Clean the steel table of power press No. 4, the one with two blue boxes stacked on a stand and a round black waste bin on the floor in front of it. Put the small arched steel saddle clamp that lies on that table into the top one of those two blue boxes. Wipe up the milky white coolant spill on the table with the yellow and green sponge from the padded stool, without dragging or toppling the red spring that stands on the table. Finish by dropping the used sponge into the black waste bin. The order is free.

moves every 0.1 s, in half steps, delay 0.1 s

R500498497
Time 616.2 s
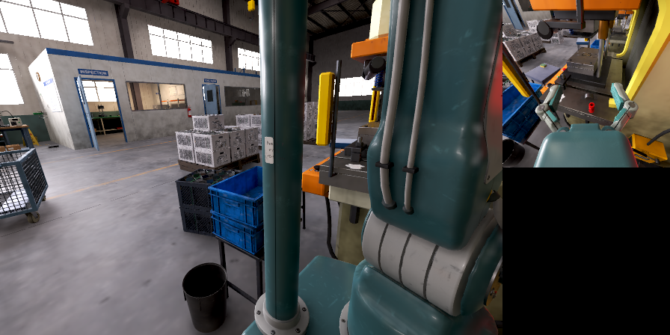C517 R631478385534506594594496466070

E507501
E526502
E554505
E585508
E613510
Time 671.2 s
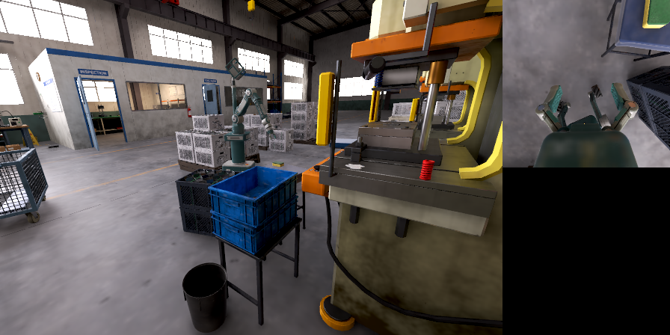C517 R557596800538588472437503423070

R505534402497504492500
R505536404495504493500
R503538404495504493500
R503538404493502491500
R505540404493502491500
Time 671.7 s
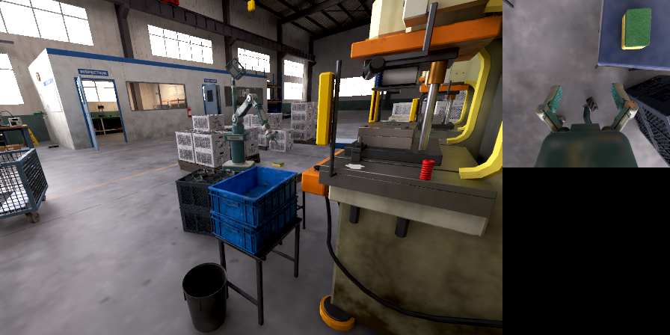C517 R557607774542585467434504425070

R505542404491502491500
R506542406491502491500
R506542406489500492500
R506542408486500490500
R505540414486500490500
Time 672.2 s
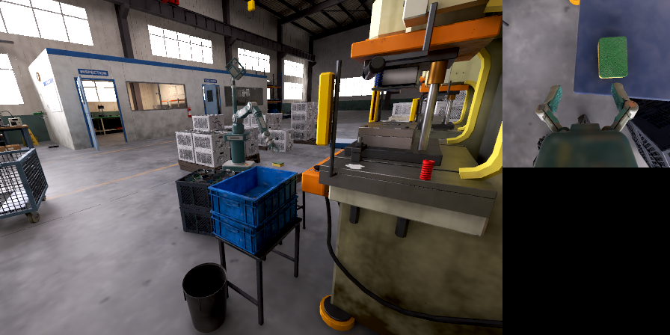C517 R558620748548578460433503426070

R504534424487500492500
R504524445489500494500
R505512467491500495500
R503502483
hold
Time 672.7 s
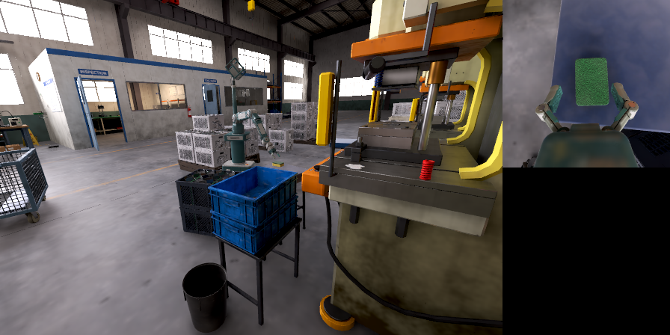C517 R558628732552571453433500426070

hold
hold
hold
hold
R503496504
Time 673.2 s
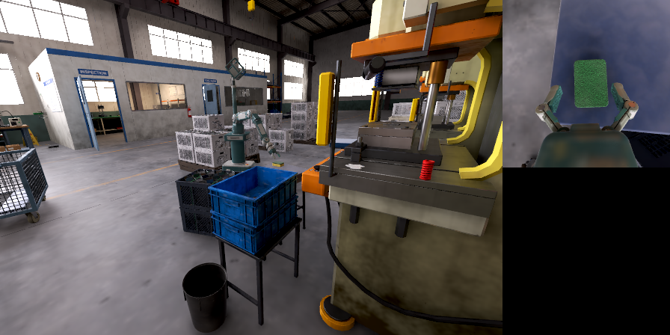C517 R558628732553571453433500426070

hold
R501496504
hold
hold
R501508494
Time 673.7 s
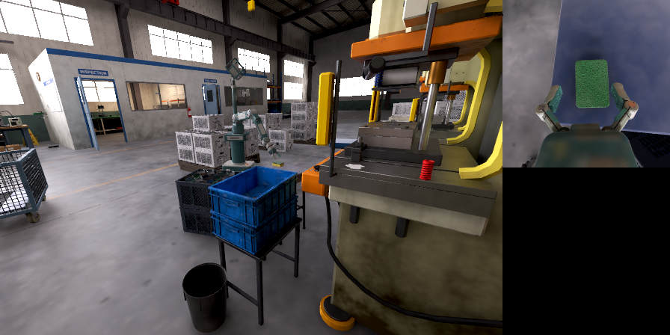C517 R559628732553571453433500426070

R504520485
R505528483
R507526483
R504524489
R503520493498500498500
